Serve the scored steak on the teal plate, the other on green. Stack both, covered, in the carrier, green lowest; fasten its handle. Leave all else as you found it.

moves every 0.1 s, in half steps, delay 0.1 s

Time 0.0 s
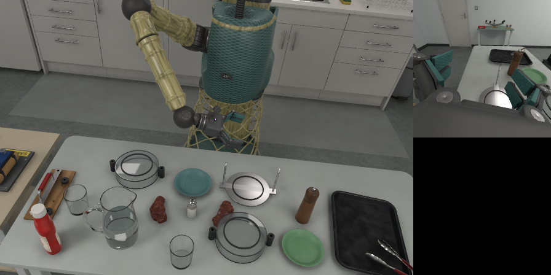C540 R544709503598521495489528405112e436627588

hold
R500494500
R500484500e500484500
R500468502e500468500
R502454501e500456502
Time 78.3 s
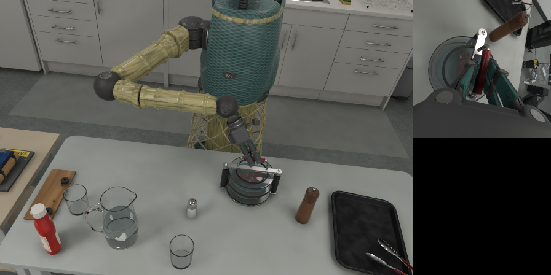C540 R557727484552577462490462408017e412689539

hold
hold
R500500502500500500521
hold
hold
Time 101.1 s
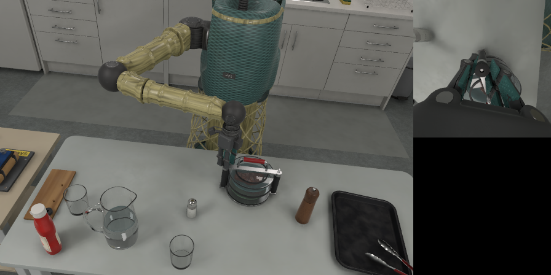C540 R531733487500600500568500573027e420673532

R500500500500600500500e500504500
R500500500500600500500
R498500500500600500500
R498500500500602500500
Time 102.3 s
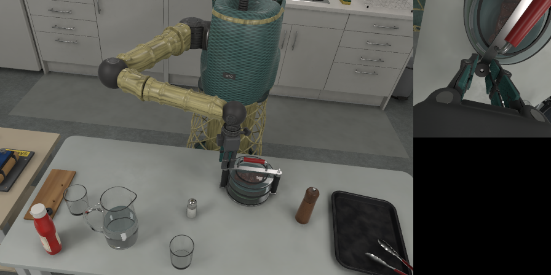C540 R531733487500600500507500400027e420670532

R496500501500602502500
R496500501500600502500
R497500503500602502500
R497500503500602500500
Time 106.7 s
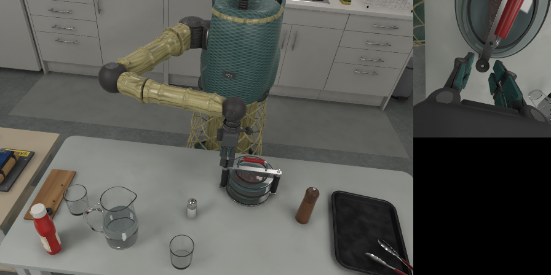C540 R531730487500600500505500400042e420675532

R500500500500398500500
R500500500500400500500e502500500
R500498500500400502500
R500500500500400502500e500502500
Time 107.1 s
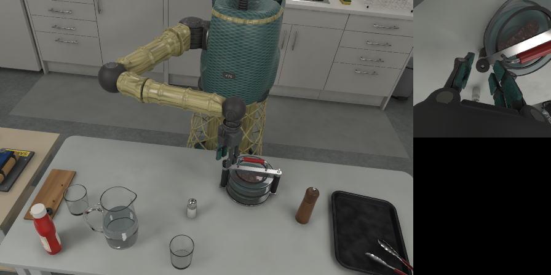C540 R531729487500600499574500433042e419675533

R500500500500400502500
R500500500500398500500e500496500
R500500502500400500500
R500498500500400502500e500502500
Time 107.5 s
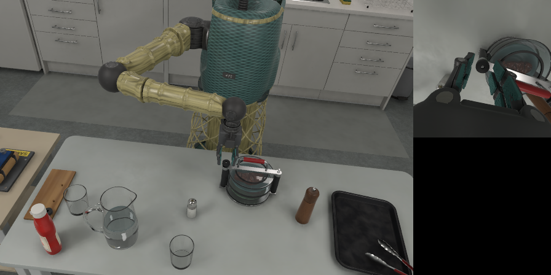C540 R531730487500600500600500504042e420674532

R500496500500400502500
R500502500500398500500e502498500
R500502500500404500500
R500498500500438500500e498502499
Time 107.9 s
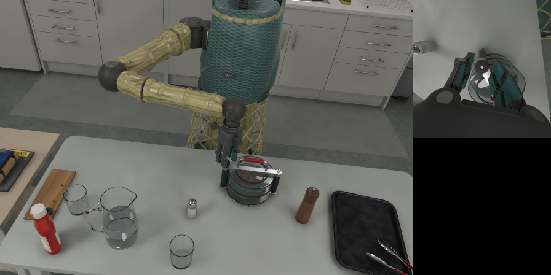C540 R531730487500600500569500572042e419674533

hold
R502500501500496500500
R500500500
hold
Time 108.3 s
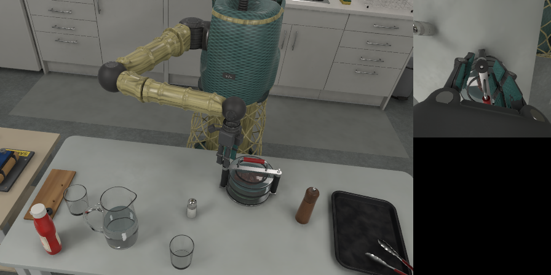C540 R531729487500600500554500584042e419674533

R500502500
R500512500
R500522498
R500520498
R500510500500500500460
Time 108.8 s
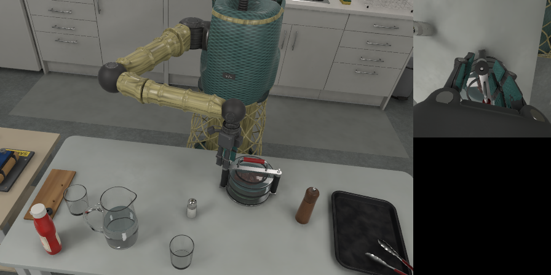C540 R530732487500600500554500584042e419675533

R500504502500500500460
R500502502500500500462
hold
R500502500500506500500
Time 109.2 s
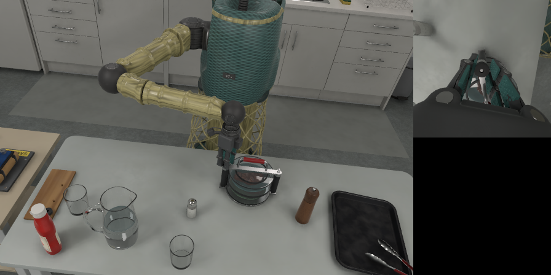C540 R530733487500600500554500584028e419676533

R500502500500540500500e502508500
R500502500500578500500
R500502500500598500500
R498502499500602500500e500504500
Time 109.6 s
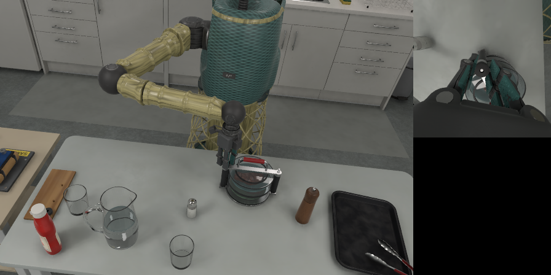C540 R531733487500600499577500564027e419676533

R498502499500602500500
R498502499500602500500e502510500
R498502499500602500500
R498502499500602500500e500506500
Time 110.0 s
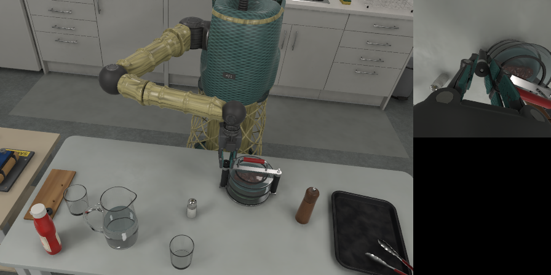C540 R531733487500600500600500492027e420677532

R496502499500602498500
R496502499500602498500e497508503
R496502499500602500500
R496502499500602500500e502504500
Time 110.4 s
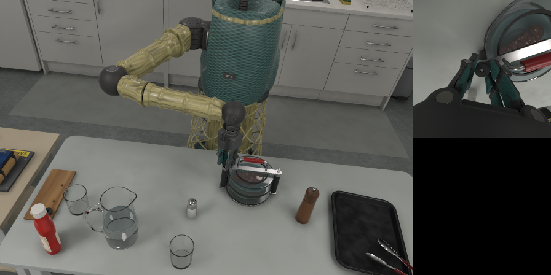C540 R531733487500600500566500425027e420678533

R496502499500602500500e497508503
R496502501500602500500
R496502501500602502500e500506500
R494502501500602502500
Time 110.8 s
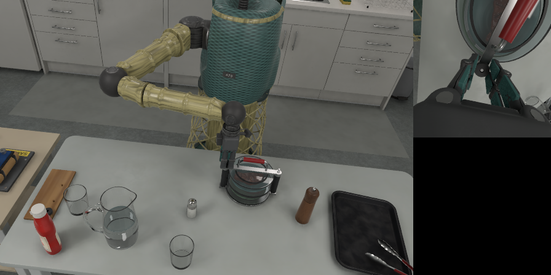C540 R531734487501600500494500400027e420679533

R494502501500602500500e497508503
R496502501500602500500
R497502503500602502500e500508500
R497502503502604501500
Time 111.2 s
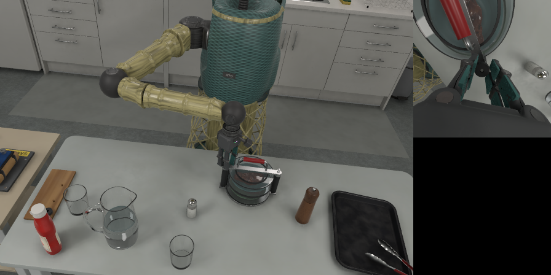C540 R531734486500600499426500433027e420681533

R497502503502602500500e502508500
R497502503500602500500e499514502
R497502503500602500500
R499502502502602500500
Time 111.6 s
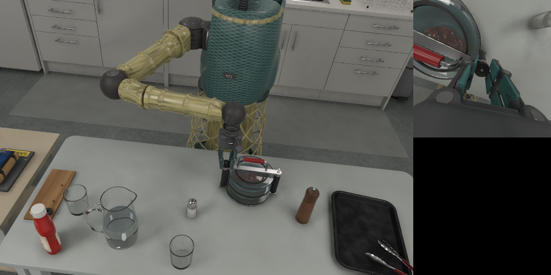C540 R531734486500600499400500504027e420683533

R499502502502602500500e502510500
R499502502500602498500
R499502502500602498500e499512502
R500502502500602500500e499518502
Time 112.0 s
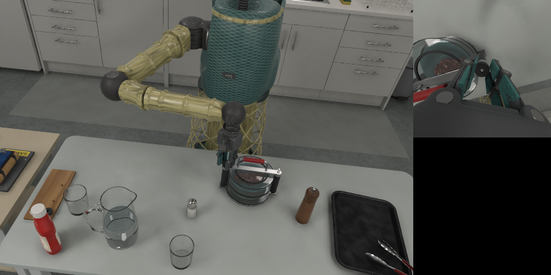C540 R531734486500600500432500573027e420684533

R500502502500600500500
R500502502500594498500
R500502502500560500500
hold
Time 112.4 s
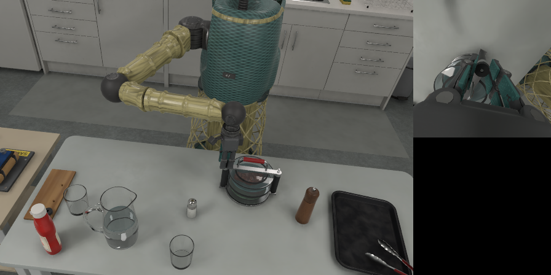C540 R531734487500600500500500600027e420686533

hold
R500500500500500500500
R500500500500500500515e502506500
Re502506500
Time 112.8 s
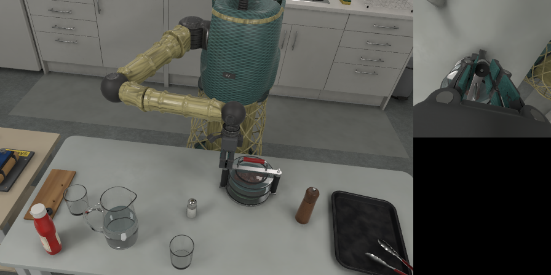C540 R531734487500600500509500600027e420686533

hold
hold
R502500501500494500500
R500494500500458500500
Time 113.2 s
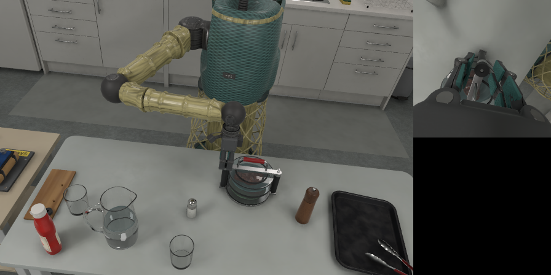C540 R531734487500600500509500600042e420687533

R500484500500420500500e496488501
R500480500500404500500e501486498
R500484500500402500500e501482498
R500490500500402500500e498488500
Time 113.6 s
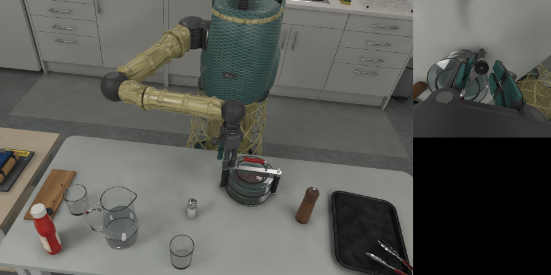C540 R531731487500600500460500592042e420684533

R500494500500402500500e500492500
R500500502500402502500
R500500500500404502500e498496500
R500498500500402500500
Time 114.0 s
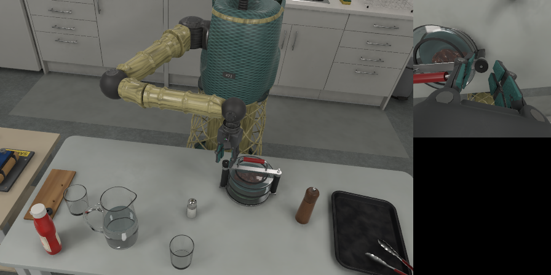C540 R530730487500600500408500539042e420682532

R500500500500402500500e498494500
R500500500500402500500
R500500500500402500500e498494500
R500498500500402500500
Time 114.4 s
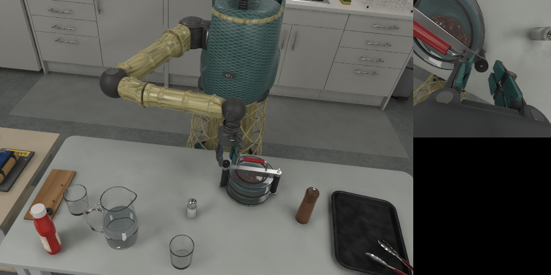C540 R530730487500600500406500466042e420680533

R500500502500402500500e502502500
R500500500500402500500
R500502500500402502500
R500498500500414502500e498498500
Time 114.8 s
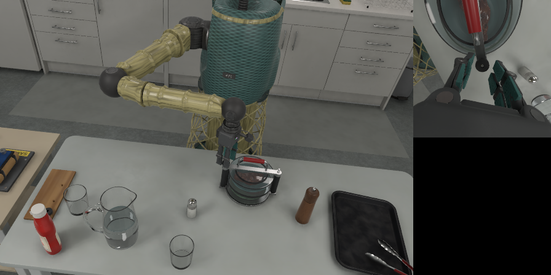C540 R530730487500600500455500411042e420680533

R502498501500452500500
hold
R500500500
hold
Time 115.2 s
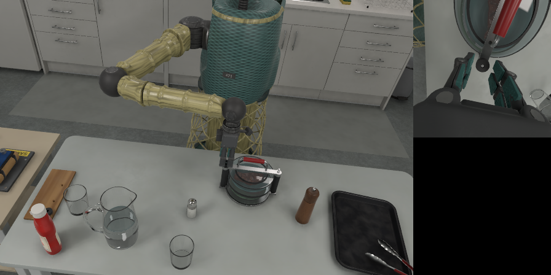C540 R530730487500600500494500400042e420679533

R502504500
R504514499
R504522501
R504516501
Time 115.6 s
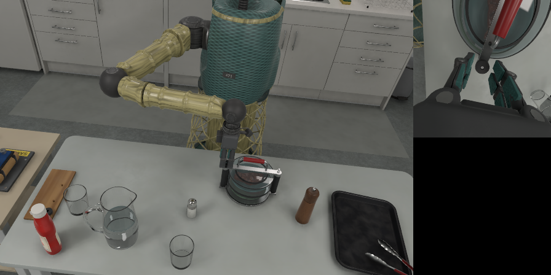C540 R531732487500600500493500400042e420680532

R502508500500500500460
R500502500500500500460
R500500500500500500464
hold
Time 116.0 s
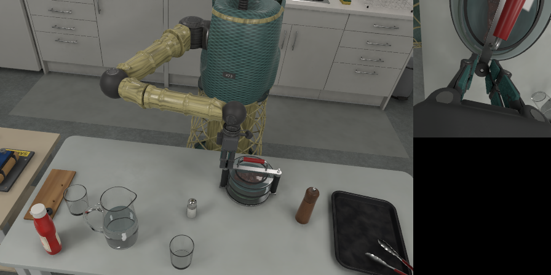C540 R531734487500600500493500400027e420681532

R500500502500512500500
R500500502500550500500
R500500500500584500500e500506500
R500500502500596500500
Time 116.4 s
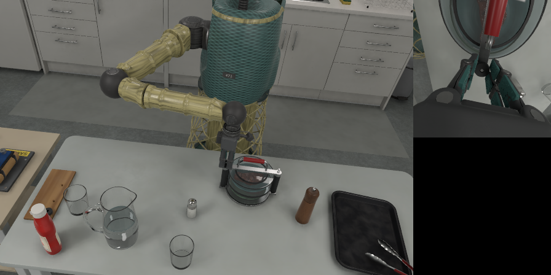C540 R531734487500600500468500405027e420681532

R499500502500598500500e497514503
R499500502500600498500
R499500502500600498500
R499500502500598500500e502508500
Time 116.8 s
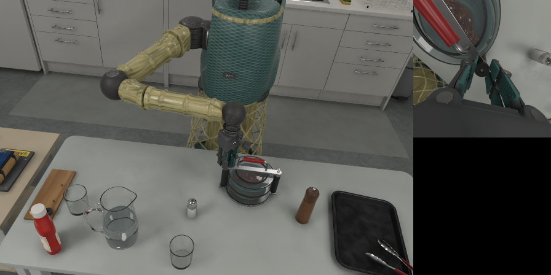C540 R531734486500600499412500452027e420683533

R500500502502598500500
R500500502500598500500e502510500
R500500502500600500500
R500500502500600498500e499512502
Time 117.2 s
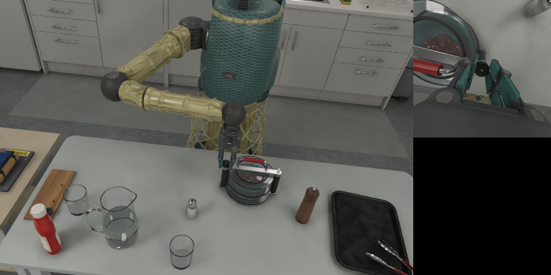C540 R531734486499600499403500525027e420684533

R500500502500600498500
R500500502500596500500e499516502
R500500502500580500500
R500500500500558500500
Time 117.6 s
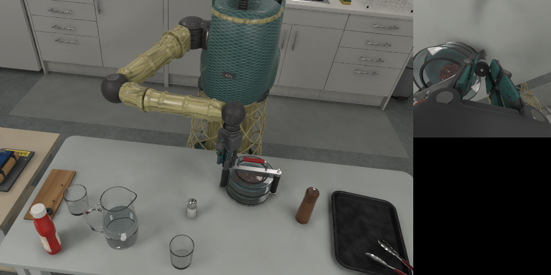C540 R531734487499600500443500582027e421687533

R500500500500532498500
hold
R500500500500504500500
hold
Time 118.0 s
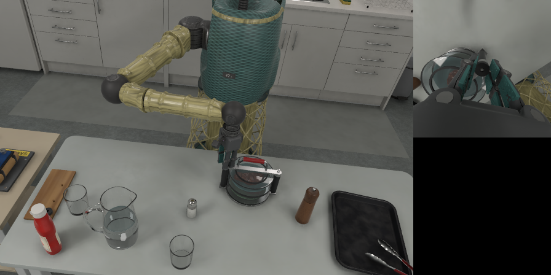C540 R531734487500600500459500591027e421687533

R500500500500506500500
R500500500500518500500
R500500500500530500500
R500500500500524500500
hold
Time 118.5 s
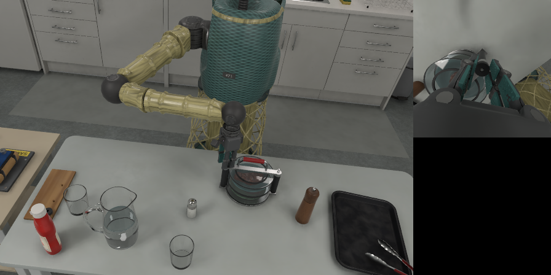C540 R531734487500600500469500595026e421687533

hold
R500500500500504500515
hold
R500500500500504500500
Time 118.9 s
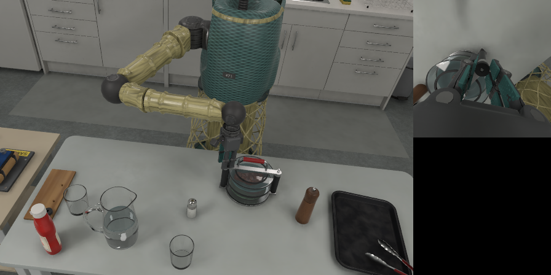C540 R531734487500600500472500596033e421687533

hold
R500494500
R500474500
R500450500e503478495
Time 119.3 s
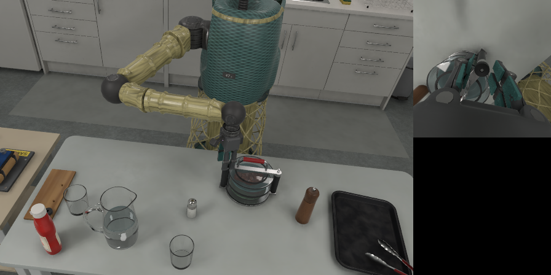C540 R531733487500600500474500596042e421687533

R491434498e496468499
R476428494e483436506
R443434485e458422523
R414444476500498500500e443450538
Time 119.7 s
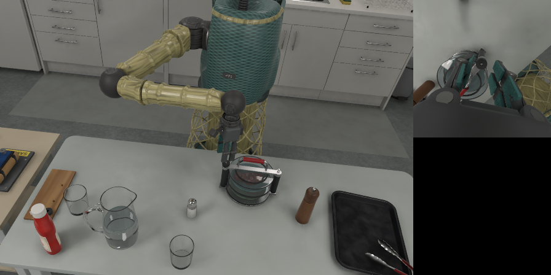C540 R528720486500600500474500596042e419678533

R394458470
R385470468500496500500
R385480468e440494552
R383484467500496502500e446498550
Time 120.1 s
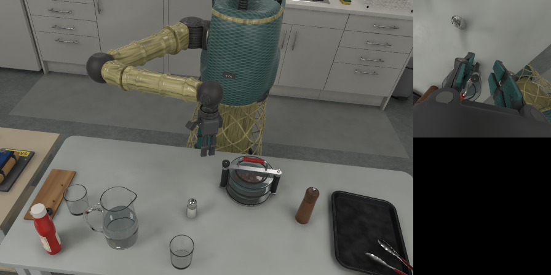C540 R506710480500600500472501596042e405670543

R381490467500494502500e450500549
R381492467500494502503e454498548
R383494467500496500500e459498545
R383500467500496500500e461504544
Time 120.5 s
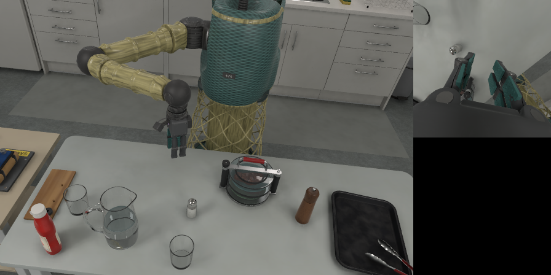C540 R479708473500600500468500595044e394670555

R382502465499494502500e467500541
R383506467499494502500e470500538
R383506467e475506533
R383506467498496500500
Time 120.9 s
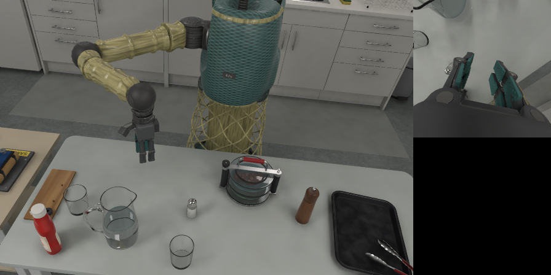C540 R453708466500600500464500593045e386670564

R385514466500494502500
R383516467500494502500
R385518466499496502500e492508510
R385522466499496502500
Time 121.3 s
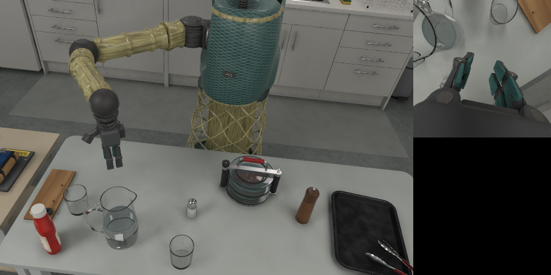C540 R426711459501600501461500592045e383670569

R385528466498494500500
R387532466498494500500
R392540469499496502500
R395548468499496502500e511520485
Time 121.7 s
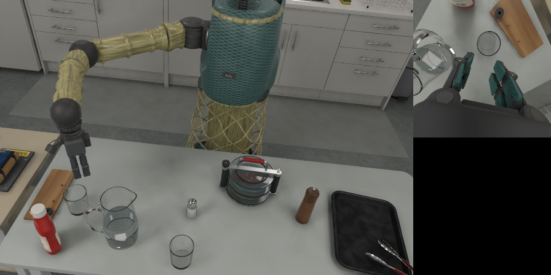C540 R400717452501600500457500590045e382672570

R400560469499496502500
R409574471499496502500
R426584477499496502500
R448592482
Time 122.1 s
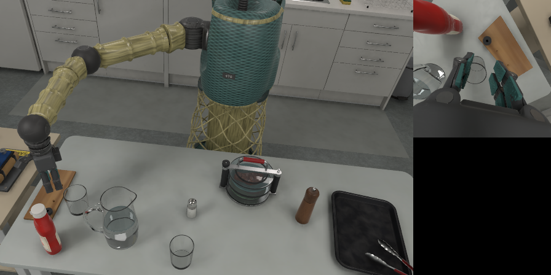C540 R377730446501600500454500589045e385677565

R470582489
R490562494
R501534498
hold
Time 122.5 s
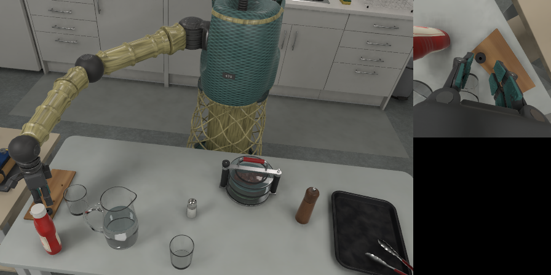C540 R368748443501600500453500589045e389684562

hold
hold
hold
hold
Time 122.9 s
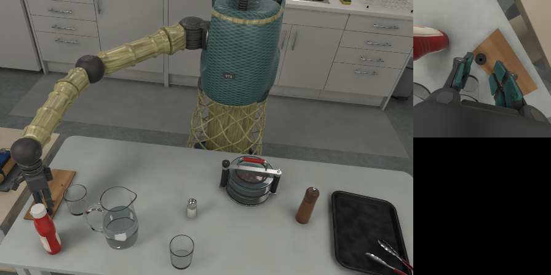C540 R368749443500600500454500589045e389684562

hold
R504498499
hold
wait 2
R502514500500498500500
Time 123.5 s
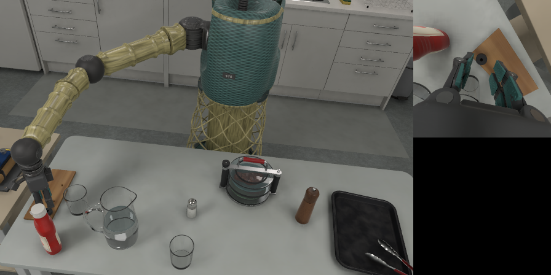C540 R369749443500600500454500589045e389684562

R501532496500496500500
R501542496
R501542496500498502500
R501534498
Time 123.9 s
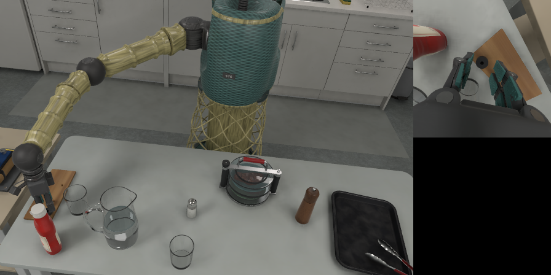C540 R369755442500600500452500588045e390687560

R502528500
R502520501
R502512500
Re502510501
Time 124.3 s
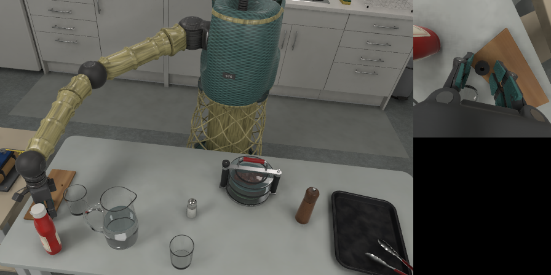C540 R369762442499600500451499587045e391689559

hold
hold
R500500502500500500460
R500500502500500500460
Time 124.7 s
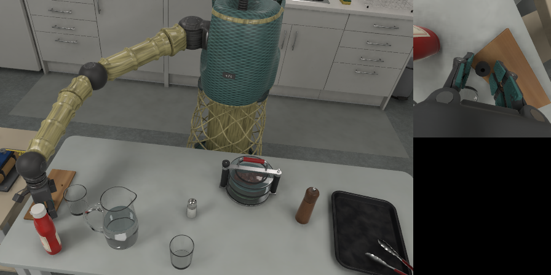C540 R369762442499600500451500587045e392691559

R500498500500500500460
R502498500500500500473
R502496500
R500480500
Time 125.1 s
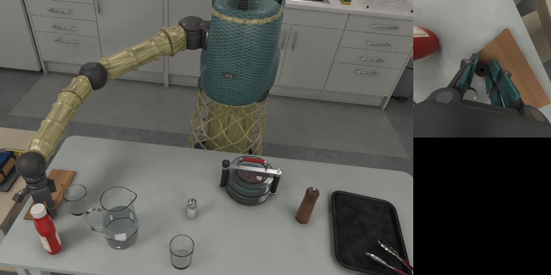C540 R369763442500600500451500587027e392691559

R500464502
R502458501
R504462499
R502478500
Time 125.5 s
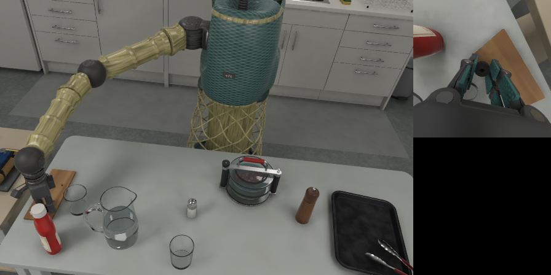C540 R369756442499600500451500587027e390688560

hold
R500498500
hold
R502492500
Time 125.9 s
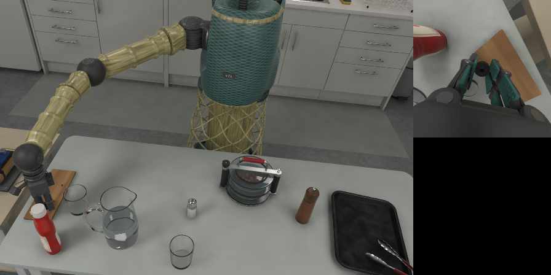C540 R369754442500600500451500587027e390687560

R502466501
R504436501500498500500
R507404502500496500500
R511386503500494500500
